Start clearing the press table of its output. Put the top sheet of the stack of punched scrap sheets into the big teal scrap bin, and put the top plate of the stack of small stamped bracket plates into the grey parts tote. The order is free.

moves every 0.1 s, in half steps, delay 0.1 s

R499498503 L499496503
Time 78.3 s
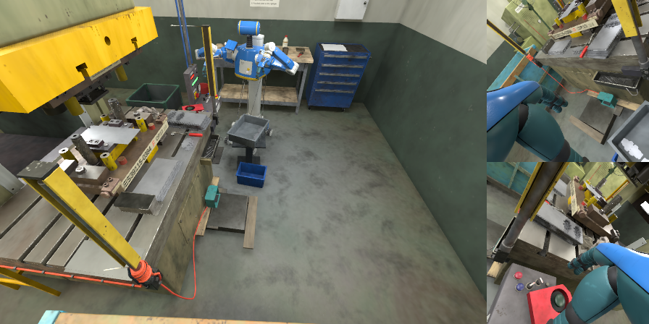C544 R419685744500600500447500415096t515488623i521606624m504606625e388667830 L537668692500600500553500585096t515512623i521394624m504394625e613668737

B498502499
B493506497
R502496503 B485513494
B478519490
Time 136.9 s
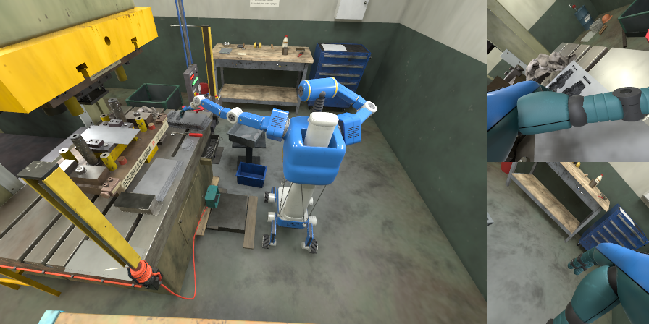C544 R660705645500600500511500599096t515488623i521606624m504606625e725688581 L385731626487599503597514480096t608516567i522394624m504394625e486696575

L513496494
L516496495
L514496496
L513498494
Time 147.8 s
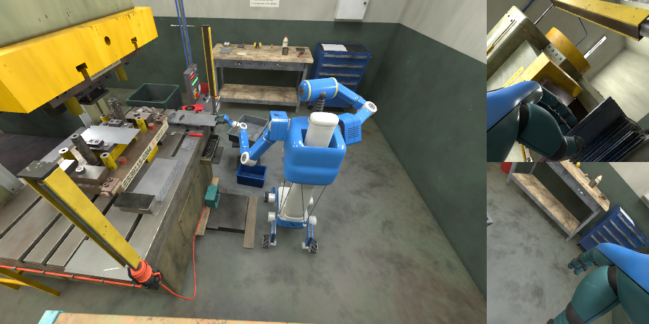C544 R660705645500600500511500599096t515488623i521606624m504606625e724688581 L445731617404526513525597497014t515470624i521437625m504446626e511760528

Lt502474490i499516494m501508495
Lt504466484i499521491m501511493
Lt503474487
Lm500513494
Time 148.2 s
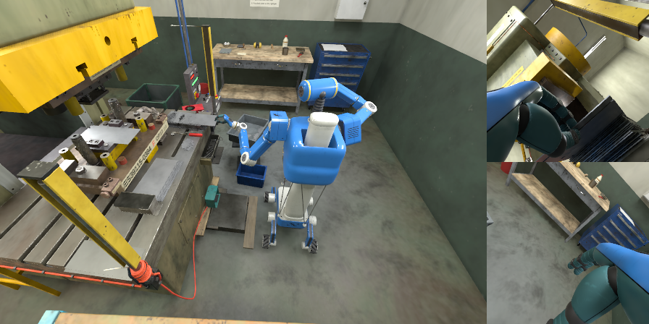C544 R660705645500600500511500599096t515488623i521606624m504606625e724688581 L445732617404526513525597496000t516460622i520447622m505446625e511760528

Lt503475488
Lt503474487i499513494m501514493
Lt504473487
hold
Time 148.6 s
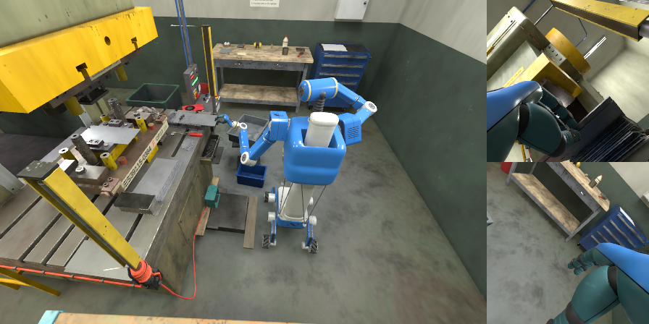C544 R660705645500600500511500599096t515488623i521606624m504606625e724688581 L445731617404525513525597496000t515460622i519448622m501447625e511760528

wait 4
L501494497
L502490496t504473486m504515492
L508486498
L514486496
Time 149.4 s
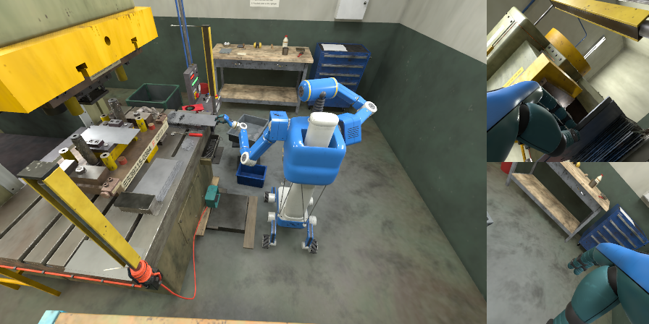C544 R660705645500600500511500599096t515488623i521606624m504606625e724688581 L445731617404526513525597496000t515460622i518448622m502447625e511760528

L521488496e500500500
L525492494
L527492495
L527494495
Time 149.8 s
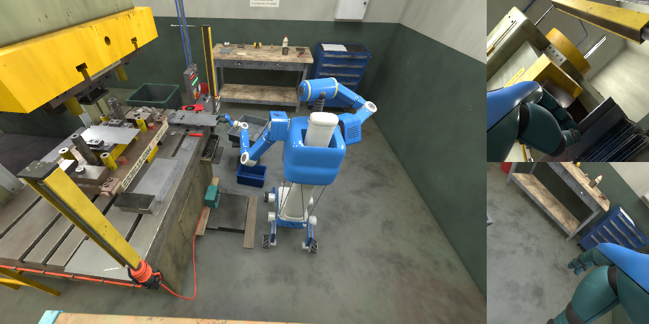C544 R660705645500600500511500599096t515488623i521606624m504606625e724688581 L448730616404526513525597496000t516461622i519449622m507448625e511760527

L527496495
L525498494
L523502495
L518504496
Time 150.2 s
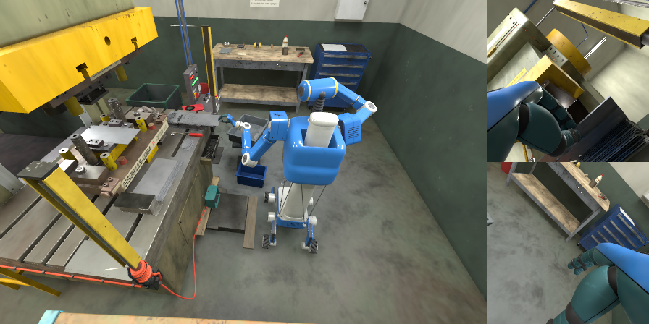C544 R660705645500600500511500599096t515488623i521606624m504606625e724688581 L453730616404526513525597497000t516461623i519449622m507448625e513761526

L512504497
hold
hold
L501496497501500497500
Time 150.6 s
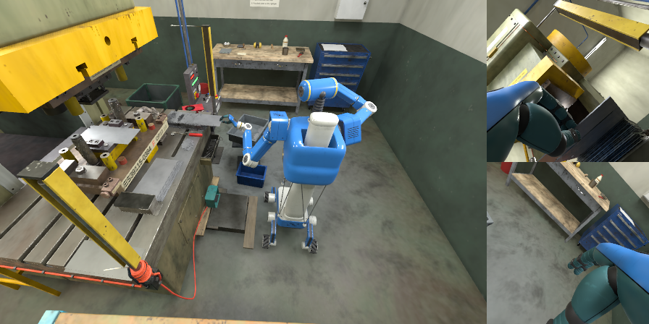C544 R660705645500600500511500599096t515488623i521606624m504606625e724688581 L455731616404525513525597497000t516460622i519449622m507447625e514762526

hold
hold
hold
L502498499500500500500t501485494i501506498m498508496
Lt500499500i500500501m500501500
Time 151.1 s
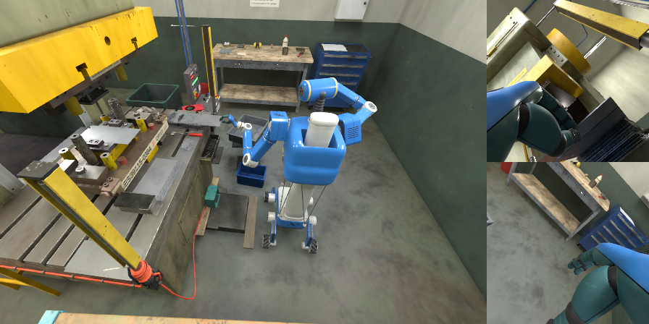C544 R660705645500600500511500599096t515488623i521606624m504606625e724688581 L455731616404526513526597497000t516461623i519449622m507447625e514762526

Lt500502500i500498500m501498500
L501498497t500504500i499496500m501496500
Lt500508500i499489501m501486501
Lt500510501i501486502m499490500
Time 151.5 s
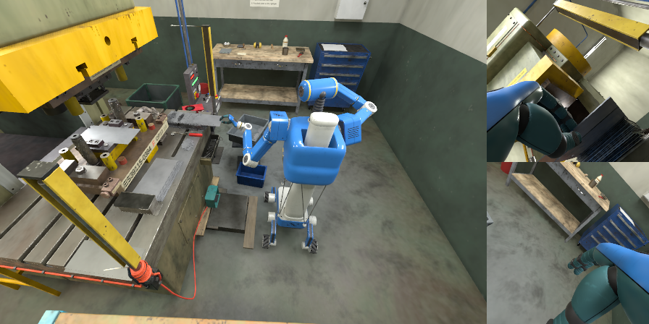C544 R660705645500600500511500599096t515488623i521606624m504606625e724688581 L455732616404526513526597497007t515465623i519444622m507442626e514762526

Lt500507501i501491502m499492499
Li502496502m498498499
Li501499502m499499500
Li501499501m499500501
L496496498m499500500
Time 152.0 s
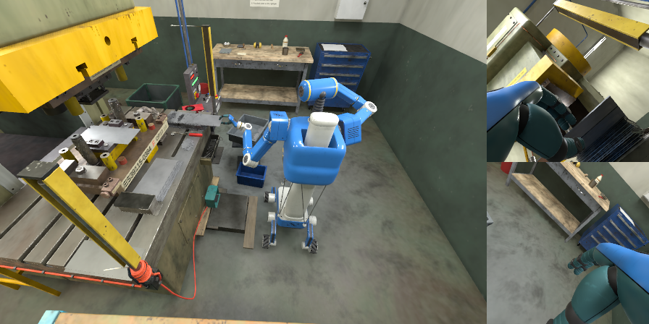C544 R660705645500600500511500599096t515488623i521606624m504606625e724688581 L455732616404526513526596497023t515472624i520435625m505434625e514762526

L488496500
L478496502
L471498502
L468498501
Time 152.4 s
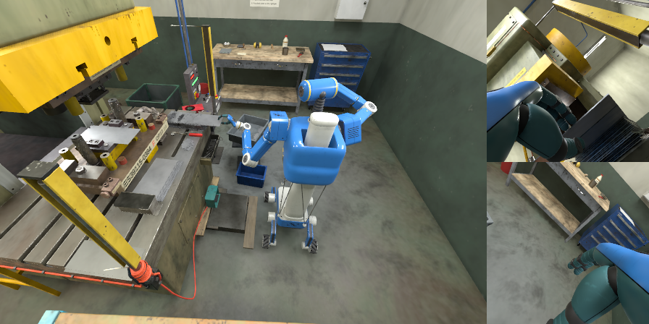C544 R660705645500600500511500599096t515488623i521606624m504606625e724688581 L451732616404526513526597497023t515472624i521434625m504434625e513761527

L468498501
L475496501
hold
hold
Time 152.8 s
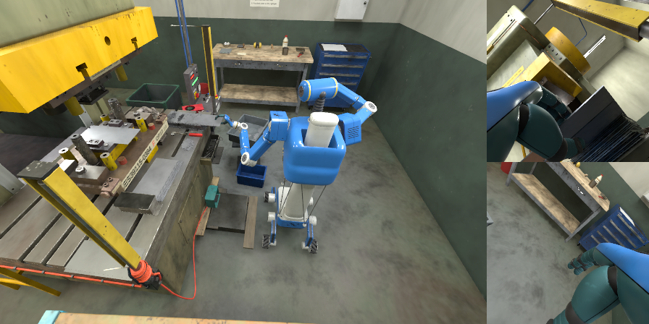C544 R660705645500600500511500599096t515488623i521606624m504606625e724688581 L446732617404526513526596497023t515472624i521434625m504434625e511760528

hold
Lt500496500i500505500m500505500
hold
Li500506500m500505500
Lt500497500i500506500m500505500
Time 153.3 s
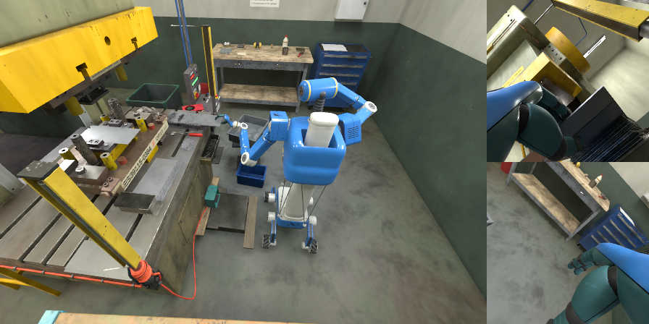C544 R660705645500600500511500599096t515488623i521606624m504606625e724688581 L446732617404526513526596497015t515469624i521439626m504439625e511760528

Lt500497500i500506500m500505500
Lt500497500i500506500m500505500
Lt500497501i500506500m500505500
Lt499497500i500506499m500505500
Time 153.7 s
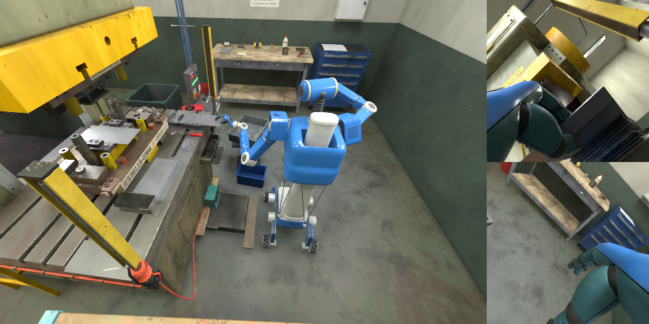C544 R660705645500600500511500599096t515488623i521606624m504606625e724688581 L446732617404526513526597497007t516466624i521444626m504444625e511760528

Lt499496500i500501499m500505500
Lt500494500
Lt501493498i500505498m500502499
Lt502481492i499515495m501506496
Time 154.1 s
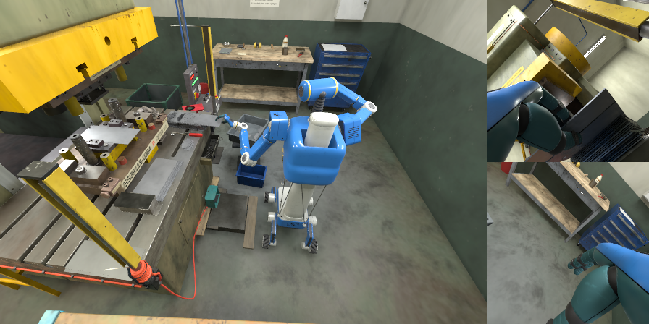C544 R660705645500600500511500599096t515488623i521606624m504606625e724688581 L446732617404526513526597497001t515463625i521447625m504447626e511760528

Lt504470485i498523490m501511493
Lt504468483i498523488m501512493
Lt504467483i497523488m500512494
hold
